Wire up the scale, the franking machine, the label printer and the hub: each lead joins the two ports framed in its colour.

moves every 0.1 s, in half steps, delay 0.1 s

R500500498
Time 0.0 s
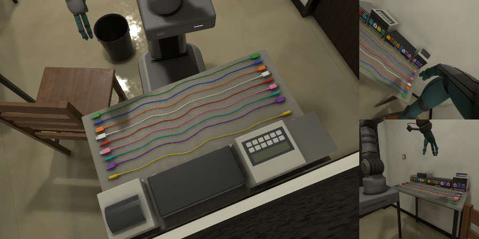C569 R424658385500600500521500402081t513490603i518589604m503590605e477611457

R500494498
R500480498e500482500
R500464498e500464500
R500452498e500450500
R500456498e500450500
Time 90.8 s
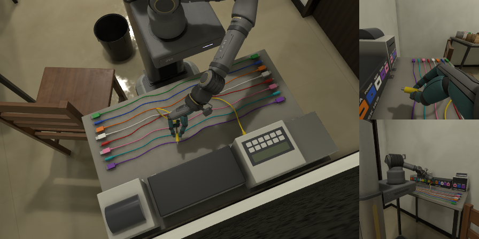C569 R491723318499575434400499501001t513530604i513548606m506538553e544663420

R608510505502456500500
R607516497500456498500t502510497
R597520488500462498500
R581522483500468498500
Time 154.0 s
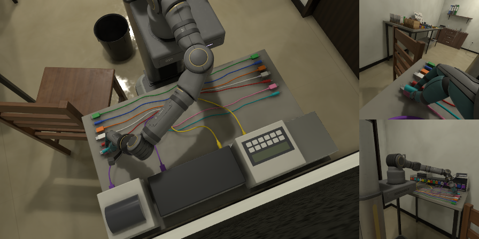C569 R424734309455585473450501587000t512530605i513548606m505537557e506679362

R576438517500460500500t501513496i502488495m500500498e594466560
R600452522502458500500m500501498
R615472527502460500500i501486494
R623488528502462500500t502516494i502483493
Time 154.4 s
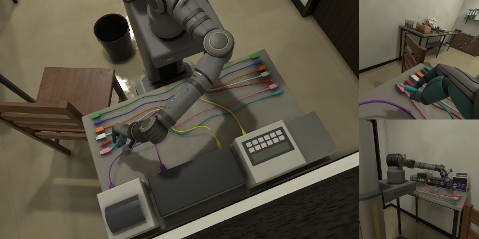C569 R439722312463585463430501571001t512530605i514549606m506537554e526672376

R625498530502464500500t503519493i503481493m500500499
R625502530502464498500t504521491i504480491
R625504530502466498500t504523490i504477489e552492604
R625502528502466498500t505525489i503475487e542496605
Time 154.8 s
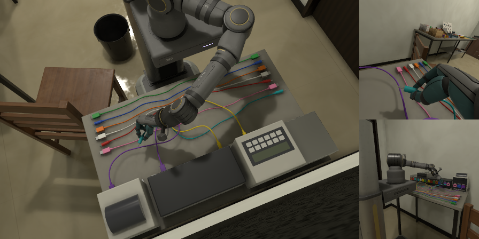C569 R459722317471585456417500556000t511530605i516548606m506538553e536669390

R625502528500466500500
R625502528500464500500
R623502528502464500500t507525489i505476488
R623502528502464498500
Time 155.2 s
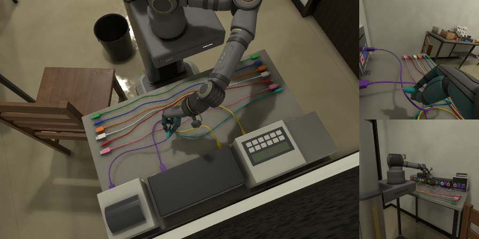C569 R485722322483585451406500534000t510530604i513548606m506538553e543668414

R624502526502466498500
R626502526502466498500e498500583
R626502526502466500500
R626502526502464500500
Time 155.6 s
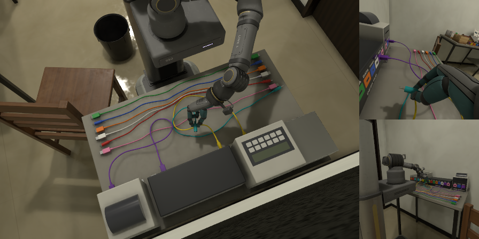C569 R508723327494586449401500513000t510530605i513548606m506538553e543668428

R623502528500464500500
R624504526500464498500
R624506522500464498500t506519493i503482492
R625510514502464498500t506512496i502488496
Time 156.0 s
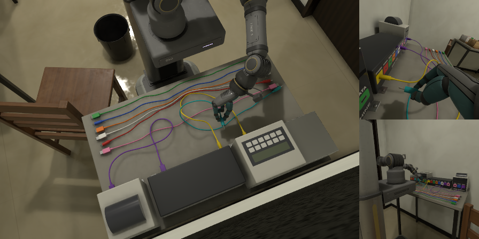C569 R530723332505586449400500491000t510530605i514548606m506538553e542668437

R622516505502466500500
R609520498502470500500i499487495e501518494
R588520492500474500500e504524484
R564516489500482498500t503514495
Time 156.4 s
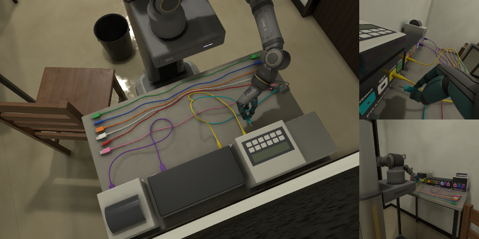C569 R552726334514587452404500471001t513530605i513549606m506538553e542670437

R542512490500488498500t503516494i503483493
R521506493t501512496i502487495
R508502497500496500500
hold
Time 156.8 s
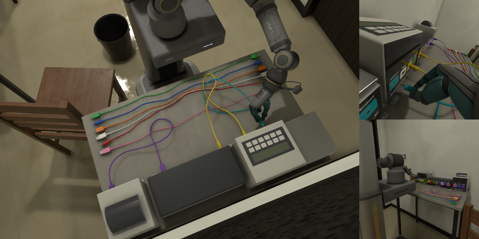C569 R559728332518587453407500464001t514530605i514549606m506538553e542671435

hold
hold
hold
hold
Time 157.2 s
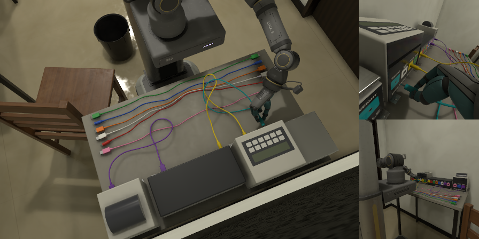C569 R560728333518587453407500464001t514530605i513549606m506538553e542671435

hold
R496500497
hold
hold
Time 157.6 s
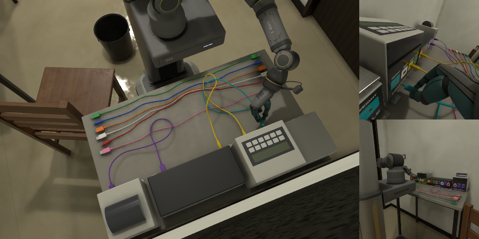C569 R559728332518587453407500464001t514530605i513549606m506538553e542671435

hold
R501502492500506498500t500512496
R504504486500510498500
R505504482
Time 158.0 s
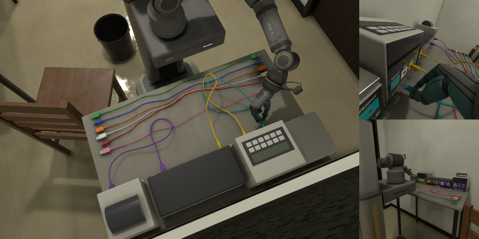C569 R560729331517587453406501466001t513530605i513549606m506538553e542672433

R504502484
R504500488
R503498490498502500500
R503498490498510500500
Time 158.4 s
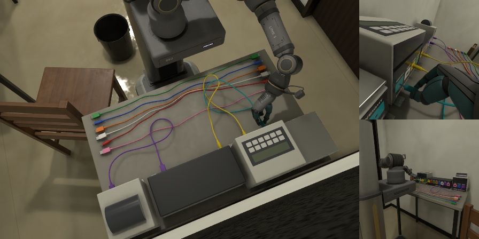C569 R561729329516586453405501468001t513530605i513549606m506538553e543673431

R504498488500516500500t501513496i503485494
R503500490t502515495i503482493
R503500492500506500500t504517494i504480492
Rt506520492i504478490
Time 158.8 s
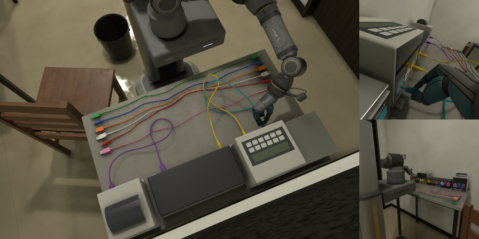C569 R561729329513586451403500475000t509530604i513549606m506538553e543673428

Rt507522491i505476489
R501502494t507524489i505474487
hold
R498502500
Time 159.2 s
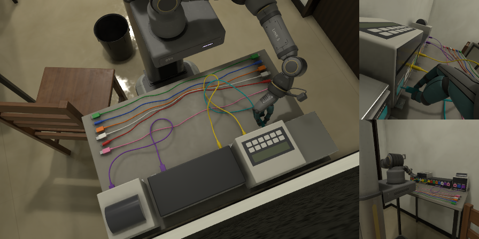C569 R561729329513586451403500475000t510531604i513549606m506538553e543673428

R497500506t507523490i505475487
R497500510
R494500513t507521492i504478490
R495500509t506514495i503485494
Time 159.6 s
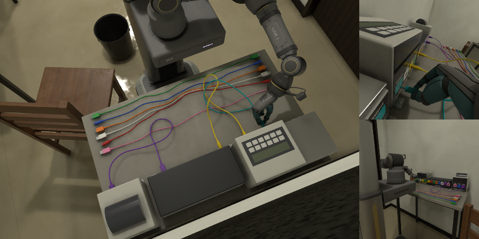C569 R560729330513586451403500475000t511530604i513548606m506538553e543673430

Rt505512496i502487495
hold
hold
hold
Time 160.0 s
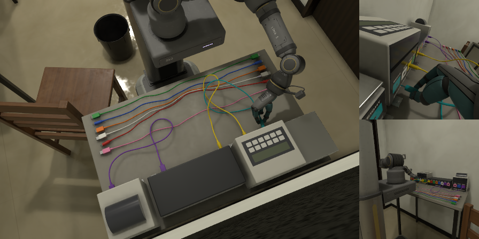C569 R560729331513586451403500475001t513529605i513548606m506538553e543673430

R498500498494498497500
R499500496490496497500
R499500494
R499500490
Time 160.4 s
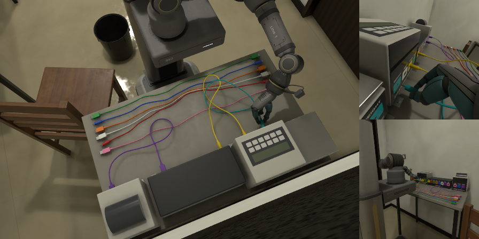C569 R560729330515584448404501473001t514529605i513548606m506538553e542674432

R502500488t501513496
R504500488500502500500
R503498490500508500500
R503498490498514500500t502514495
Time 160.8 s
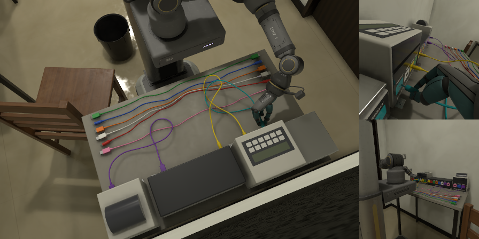C569 R561729329514584447403500475001t512529605i513548606m506538553e543674430

R503500490498514500500t503517494i503484493
Rt504519493i503481492
R501500492500502498500t505521492i504479491
Rt506523491i503477489
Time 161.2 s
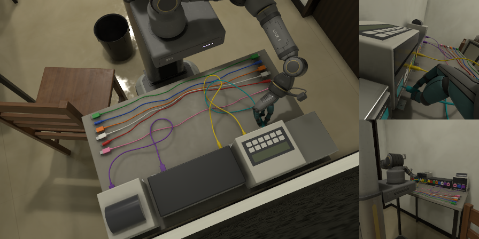C569 R561729329511584446402500481000t509531604i516548606m506538553e543675427

Rt508524490i502474487
Rt510523490
Rt511523490i504475488
hold
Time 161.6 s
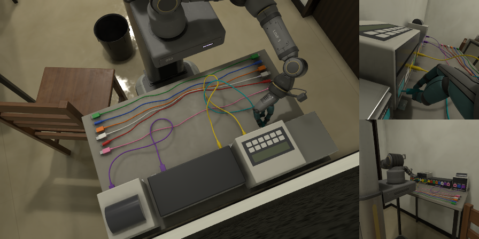C569 R561729328511584446402501481000t508531604i514548606m506538553e543675427

hold
Rt512524490
hold
hold
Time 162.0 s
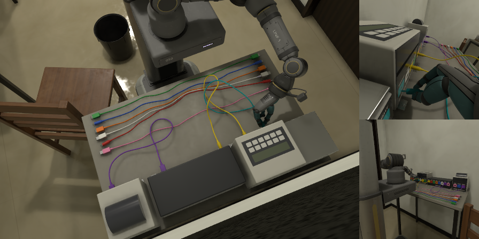C569 R561729328511584446402501481000t508531604i514548606m506538553e543675427

R501504496
R503508496500502500500t512524489
R505506497
R507498497
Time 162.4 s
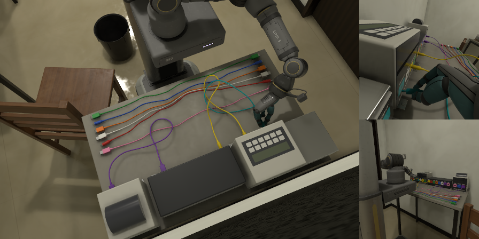C569 R561730328511584446402501481000t509531604i514548606m506538553e543675427

R505490497500502500500
R499486494
R493490493
R487496492500502500500
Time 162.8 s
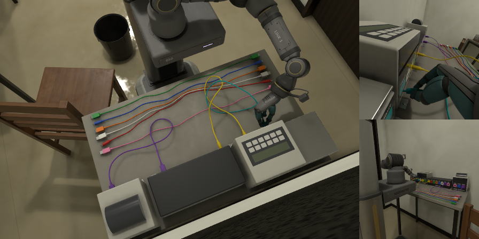C569 R562728328510584446402501482000t513531604i513549606m506538553e543675426

R489506492t502525489i505474487
R493510493
R501510496
R507504497500502500500
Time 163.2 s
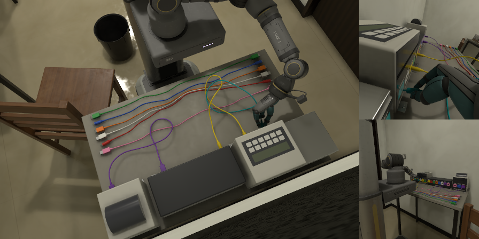C569 R561729327510584446401501483000t510531604i513549606m506538553e543675425

R506498499
R504496499
hold
Rt508521491i504477489
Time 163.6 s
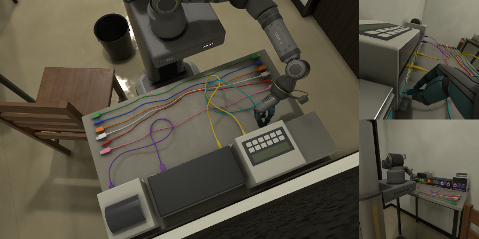C569 R562729327509584446401500484000t507532604i514548606m506538553e543675425

Rt509514496i503484494
Rt509511497i502487495
Rt506513496i501485494
Rt506515495i500483493
